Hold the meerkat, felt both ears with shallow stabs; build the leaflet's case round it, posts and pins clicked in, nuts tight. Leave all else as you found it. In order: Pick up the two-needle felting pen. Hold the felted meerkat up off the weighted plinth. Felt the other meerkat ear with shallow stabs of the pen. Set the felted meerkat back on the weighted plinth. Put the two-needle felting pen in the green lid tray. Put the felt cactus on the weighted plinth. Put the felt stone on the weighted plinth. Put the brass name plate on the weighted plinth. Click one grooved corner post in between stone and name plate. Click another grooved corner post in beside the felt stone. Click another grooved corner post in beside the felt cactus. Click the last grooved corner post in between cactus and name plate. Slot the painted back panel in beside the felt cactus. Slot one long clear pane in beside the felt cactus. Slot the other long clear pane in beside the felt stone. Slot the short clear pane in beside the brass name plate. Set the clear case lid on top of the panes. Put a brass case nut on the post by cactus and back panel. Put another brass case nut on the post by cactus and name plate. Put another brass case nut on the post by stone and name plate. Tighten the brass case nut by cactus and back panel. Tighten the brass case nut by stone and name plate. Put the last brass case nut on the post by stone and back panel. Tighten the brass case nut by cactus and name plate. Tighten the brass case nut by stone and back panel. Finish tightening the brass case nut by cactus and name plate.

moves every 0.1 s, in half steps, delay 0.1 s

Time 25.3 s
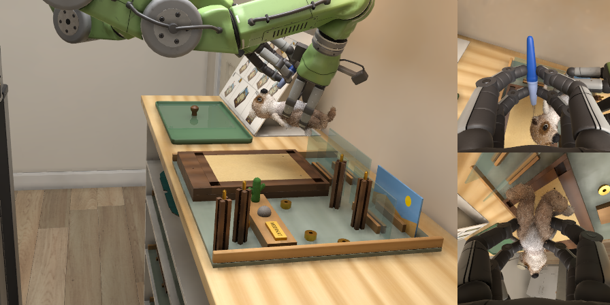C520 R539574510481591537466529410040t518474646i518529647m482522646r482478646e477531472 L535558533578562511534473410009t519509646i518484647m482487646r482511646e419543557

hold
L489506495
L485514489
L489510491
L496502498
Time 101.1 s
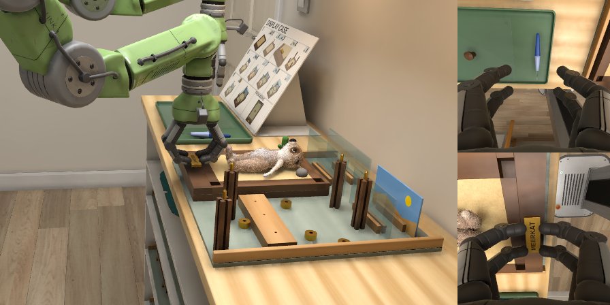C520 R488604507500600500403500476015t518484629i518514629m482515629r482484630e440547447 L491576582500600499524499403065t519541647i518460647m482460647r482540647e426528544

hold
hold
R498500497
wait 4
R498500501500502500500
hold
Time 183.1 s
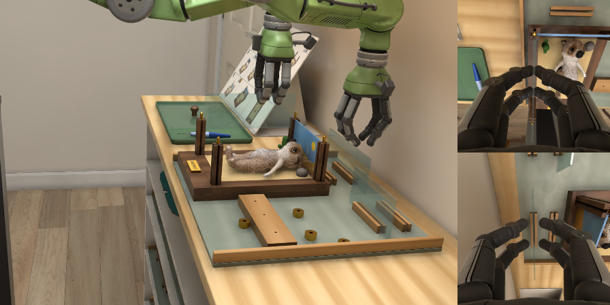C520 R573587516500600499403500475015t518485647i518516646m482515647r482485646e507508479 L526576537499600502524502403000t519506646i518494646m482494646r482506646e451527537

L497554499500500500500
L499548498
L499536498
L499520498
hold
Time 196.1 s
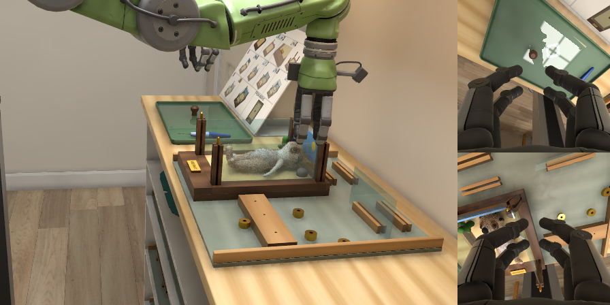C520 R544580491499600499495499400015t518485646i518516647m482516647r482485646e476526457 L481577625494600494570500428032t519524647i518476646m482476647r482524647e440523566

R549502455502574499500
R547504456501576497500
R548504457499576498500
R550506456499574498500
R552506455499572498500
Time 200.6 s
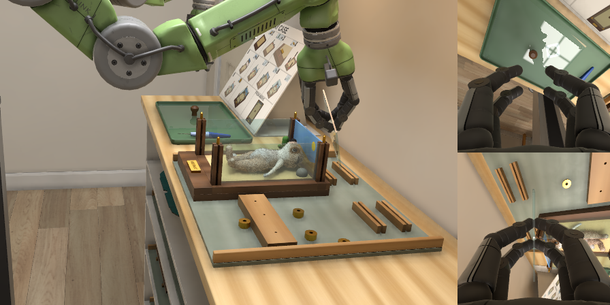C520 R546567481529592525404528505000t518495646i518507646m482506646r482494646e460540446 L481576625494600494570500428032t519524647i518476646m482476647r482524647e440523566

R395482562492492510500
R396486561479480522500
R396492564467472530500
R402496562464470532500
R412496555469472529500e518432534
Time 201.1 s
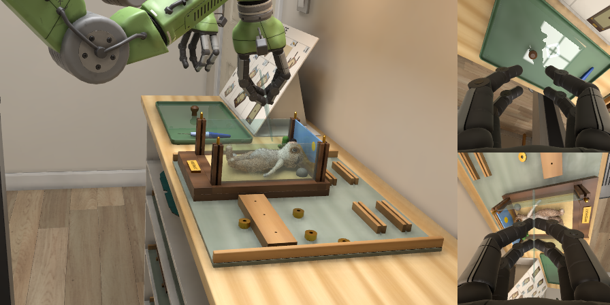C520 R515563500514598513402515489000t518495646i518507646m482506646r482494646e452533449 L481577625494600494570500428032t519524647i518476646m482476647r482524647e440523566

R431498540479480519500e509444523
R453504523488490511500
R473506511496496505500
hold
hold
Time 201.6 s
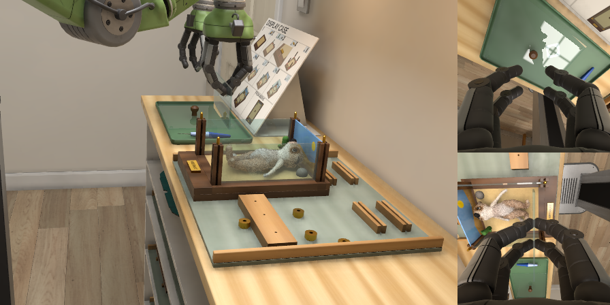C520 R501563507501600499403501476000t518495646i518507646m482506646r482494646e453525452 L481577625494600494570500428032t519524647i518476646m482476647r482524647e440523566

R499500498501500502500
hold
hold
R498498497
R493498493499498498500
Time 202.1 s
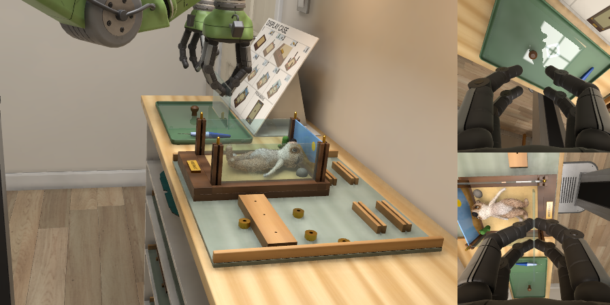C520 R501564508500600500403500476000t518495646i518507646m482506646r482494646e453525452 L481577625494600494570500428032t519524647i518476646m482476647r482524647e440523566

R483500485497498499500
R476500483496498501500
R477500484496498501500
R484498487497498499500
hold
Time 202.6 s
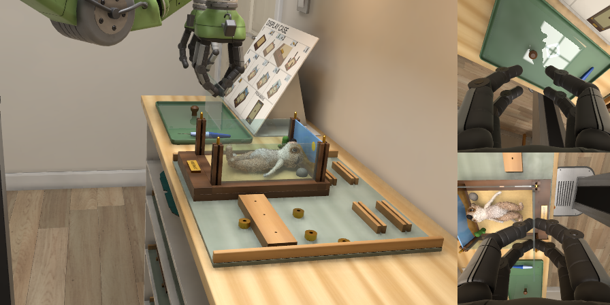C520 R497564505500600497403499474000t518495646i518507646m482506646r482494646e450525450 L481577625494600494570500428032t519524647i518476646m482476647r482524647e440523566

R498500497
hold
hold
hold
hold
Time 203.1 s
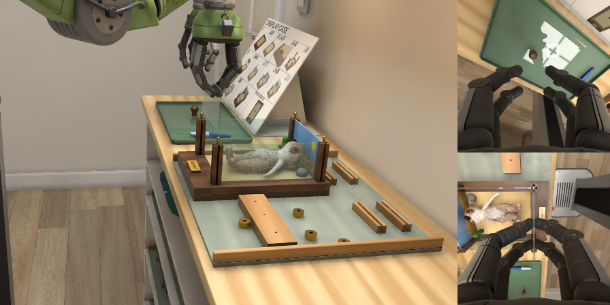C520 R496564504500600497403499474000t518495646i518507646m482506646r482494646e450524449 L481577625494600494570500428032t519524647i518476646m482476647r482524647e440523566

hold
R498500497
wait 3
R499500498
R498504501497500499500
R497506502494500499500
R497506502493500497500
R497506502493500497500
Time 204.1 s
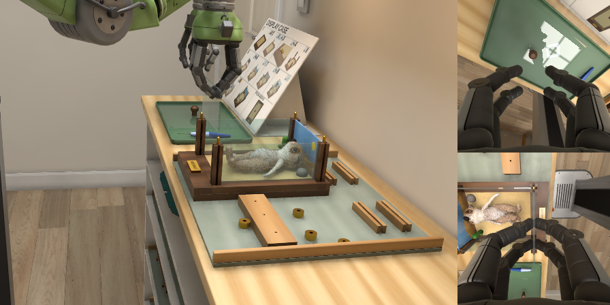C520 R496565505501600494403499474000t518495646i518507646m482506646r482494646e450524450 L481577625494600494570500428032t519524647i518476646m482476647r482524647e440523566

R497506502494500499500
R498506501496500498500
R498506501496500498500
R498506501
R497504499503500501500
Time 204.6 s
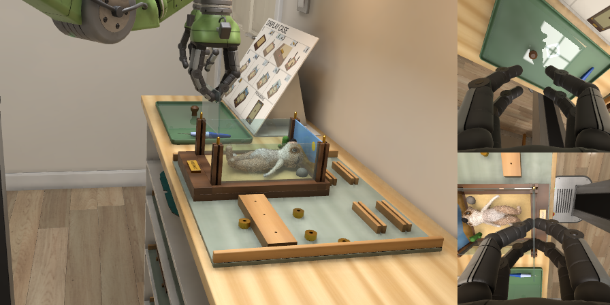C520 R496567506502599489403499474000t518495646i518507646m482506646r482494646e451524452 L481577625494600494570500428032t519524647i518476646m482476647r482524647e440523566

R498506497507500503500
R498508494509500503500
R500508490511500502500
R500506490511500502500
R500506493508500502500
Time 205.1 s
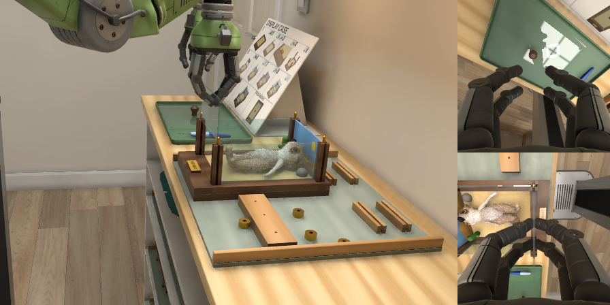C520 R496569505500600495404499474000t518495646i518507646m482506646r482494646e450528450 L481577625494600494570500428032t519524647i518476646m482476647r482524647e440523566

R500508493e494500492
R501510494503500501500e495500493
R499510496t500525484i500463473r500534476e497506495
R498510497e498508497
R499508496502500499500e498504497
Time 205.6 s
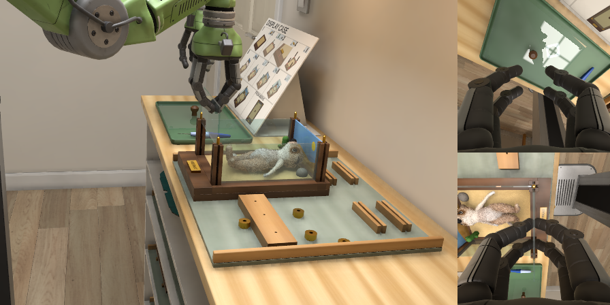C520 R496572504499600499404499474000t518495646i518507646m482506646r482494646e449529448 L481577625494600494570500428032t519524647i518476646m482476647r482524647e440523566

R499504496
R498500497
hold
hold
R499522498
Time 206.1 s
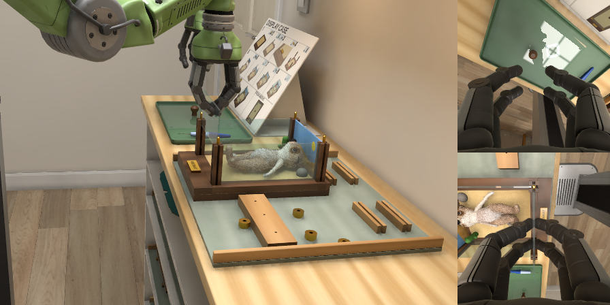C520 R496573504500600500404500474000t518495646i518507646m482506646r482494646e448530447 L481577625494600494570500428032t519524647i518476646m482476647r482524647e440523566

R499544498
R499554498
R499554496
R499548496
R498538497
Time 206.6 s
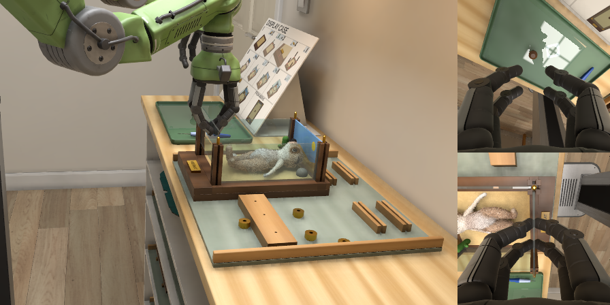C520 R496585504499600500404499474000t518495646i518507646m482506646r482494646e447537446 L481577625494600494570500428032t519524647i518476646m482476647r482524647e440523566

R498520497
R499506496
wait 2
Rt500520489i500470481m500470481r500527484
R501496497t500507497i500489495m500489495r500510496
Rt500499500i500501500m500501500r500499500
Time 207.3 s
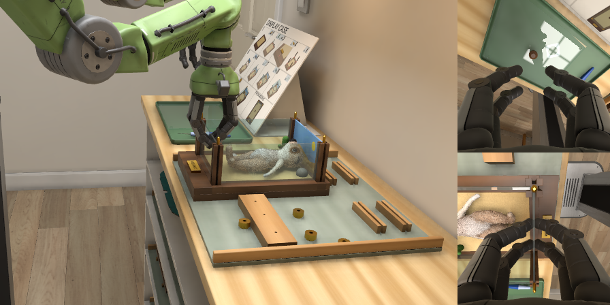C520 R496589504500600500403500474000t518494646i518507646m482506646r482494646e447538446 L481577625494600494570500428032t519524647i518476646m482476647r482524647e440523566

R499492496t500499500m500501500
R498478497t500499499i500501499m500501499r500499499
R501464497t500498499i500501499m500501499r500499499
R502456496500502500500t500495500i500505500m500505500r500495500
R510456490500506500500t500489500i500511500m500512500r500488500
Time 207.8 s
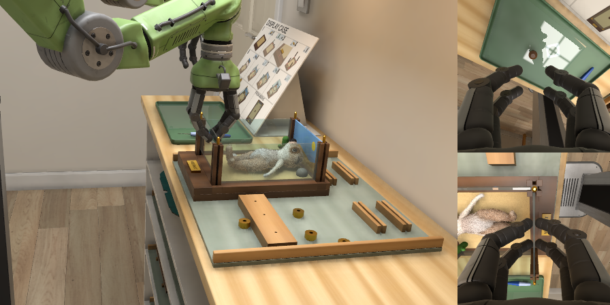C520 R496585504500600500404500474002t518492646i518510646m482509646r482491646e447536446 L481577625494600494570500428032t519524647i518476646m482476647r482524647e440523566

R530466477501512502500t500488500i500512500m500514499r500488500
R553480464501518502500t500492500i500508500m500509500r500492501
R574494452501528502500
R589502442502538499500
R595512437502544499500r500499500
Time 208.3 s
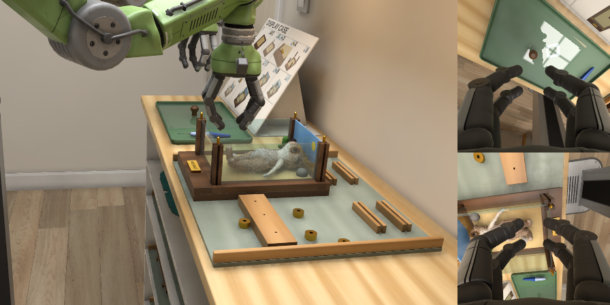C520 R508578497499600501401499488027t518479646i518522646m482522646r482479647e451533448 L481577625494600494570500428032t519524647i518476646m482476647r482524647e440523566

R596520435502546499500m500499500
R595530437503546498500
R589540442502544496500
R569552453502536496500
R548560467501526497500
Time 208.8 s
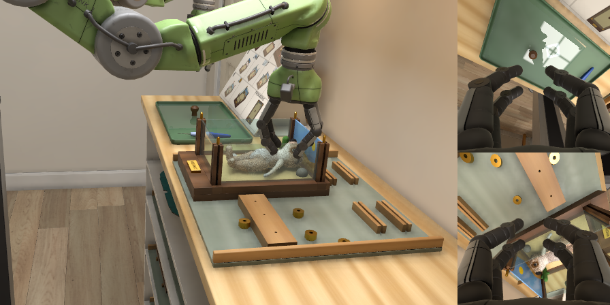C520 R536586480500600504406499533028t518479646i518522646m482522647r482478647e466537449 L481577625494600494570500428032t519524647i518476646m482476647r482524647e440523566

R524558481501516497500
R505546494501508497500
R497526499501504497500
hold
hold
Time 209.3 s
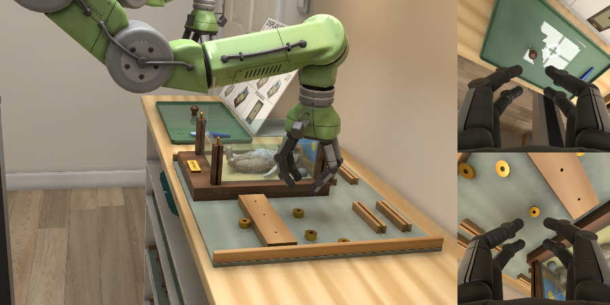C520 R541597476501600505410499543028t518479646i518522646m482522647r482478647e467540449 L481577625494600494570500428032t519524647i518476646m482476647r482524647e440523566

hold
hold
hold
L495516496
L492538496
L490556492
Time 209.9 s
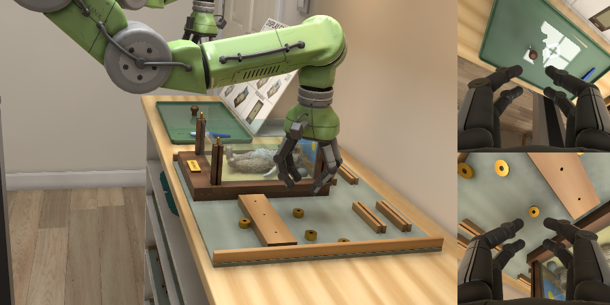C520 R541598477502600505410500543028t518479646i518522646m482522647r482478647e466541449 L481579624494600494570500428032t519524647i518476646m482476647r482524647e440524566

L489566491
L489572491
L489572491502502499500
L490570492
L494566495
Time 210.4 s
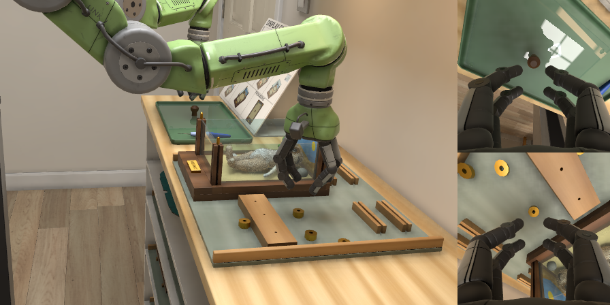C520 R541598477502600505410500543028t518479646i518522646m482522647r482478647e466541449 L478599623493600494569500428032t519524647i518476646m482476647r482524647e438532564

L498552497
L498536497
L497516499
hold
L498498497
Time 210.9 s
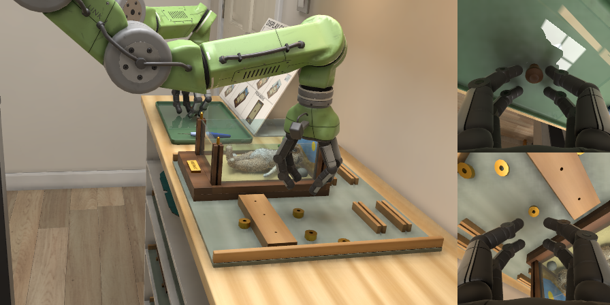C520 R541598477502600505410500543028t518479646i518522646m482522647r482478647e466541449 L478609623494600494569500428032t519524647i518476646m482476647r482524647e438536563

hold
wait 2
Lt500495500i500505500m500506500r500495500
hold
Lt500495500m500506500r500495500
Lt500495500i500505500m500506500r500495500
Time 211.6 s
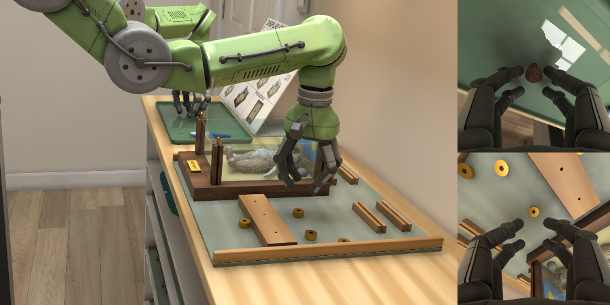C520 R541598477502600505410500543028t518479646i518522646m482522647r482478647e466541449 L478609622494600494569500428025t519520647i518479646m482479647r482521647e438536563

Lt500495500m500506500r500495500
Lt500495500i500505500m500506500r500495500
Lt500500499i500505500m500506500r500495500
Lt500501500i500501500m500506500r500495500
Li500499500m500506500r500495500
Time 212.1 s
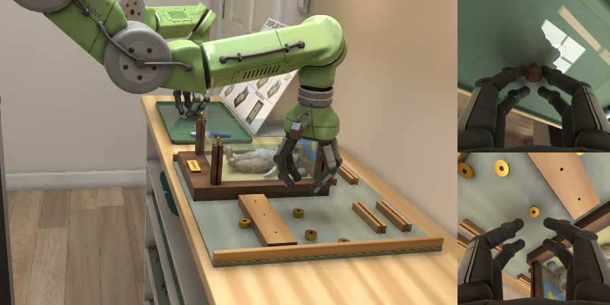C520 R541598477502600505410500543028t518479646i518522646m482522647r482478647e466541449 L478609622494600494569500428015t519515647i518484647m482488647r482514647e438536563

Li500499500m500506500r500494500
Lr500494500
Lt500499499i500501499m500502499r500497499
Lt500487495i500519493m500518490r500483491
Lt500475487i500534481m500534477r500468478
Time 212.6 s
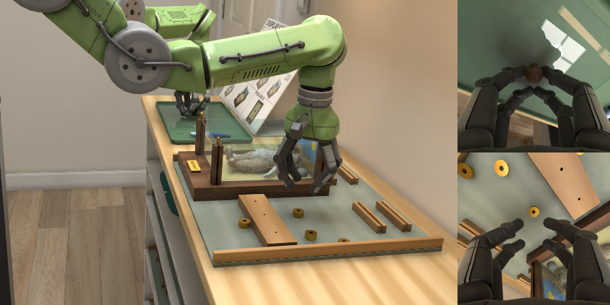C520 R541598477502600505410500543028t518479646i518522646m482522647r482478647e466541449 L478609622494600494569500428015t519516646i518484646m482494647r482507647e438536563

L499498498t500468481i500543470m500542465r500459467
Lt500470482m500541466r500460468
L499488498
L499472498i500541472
L499460498
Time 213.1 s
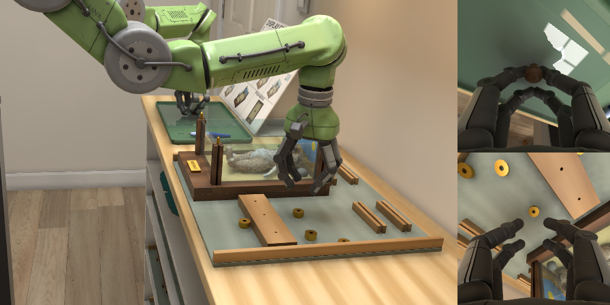C520 R541598477502600505410500543028t518479646i518522646m482522647r482478647e466541449 L478608622494600494569500428009t519512645i518487645m482496646r482506645e438536563

L499452498
L498456497
L499462498
L504468488500496500500
L511474470500492500500
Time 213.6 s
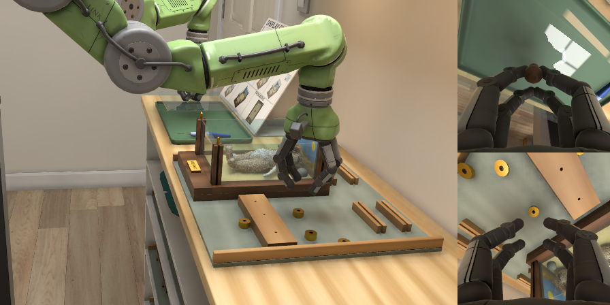C520 R541598477502600505410500543028t518479646i518522646m482522647r482478647e466541449 L478598622494600495569500428009t519512645i518487645m482496646r482506645e437533563

L523476448497488499500
L531470425497480499500
L537466409497470499500
L544462397494462499500
L545462392494456499500
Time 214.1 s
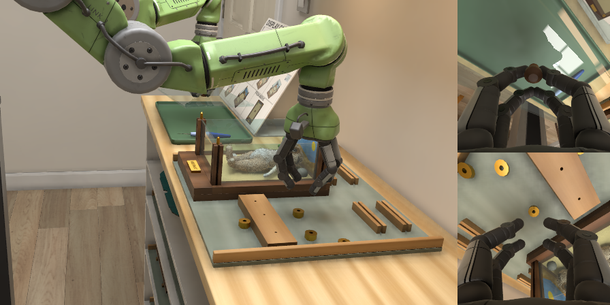C520 R541598477502600505410500543028t518479646i518522646m482522647r482478647e466541449 L486590604496600492582499443009t519512645i518487645m482496646r482506645e436533555

L545462389494452499500
L544464390493450500500
L545466392494448502500
L543468393497446502500
L542470391498444501500
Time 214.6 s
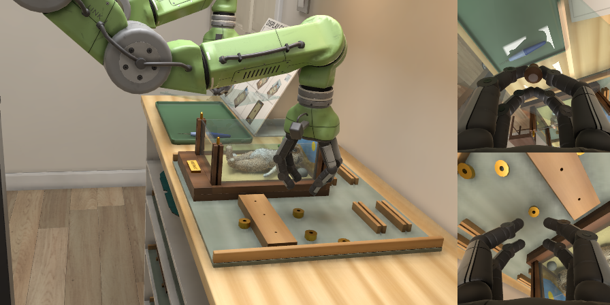C520 R541598477502600505410500543028t518479646i518522646m482522647r482478647e467541449 L501580571501599487600498492009t519512645i518487645m482496646r482506645e433535544

L541472390498444501500
L541474387498446501500t500472484i500542471
L541476387499448503500e520506484
L542478384502448503500e528496481
L542484384502452503500e531496479
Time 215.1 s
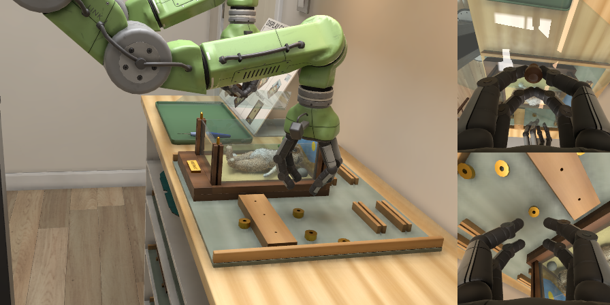C520 R541598476502600505410500543028t518479646i518522646m482522647r482478647e467541449 L511574544504599489593500537009t519512645i518487645m482496646r482506645e436537540

L541490382501456502500
L538496392503462501500
R499498498 L534498404503470501500
L525504427500480500500
L514510454499488498500
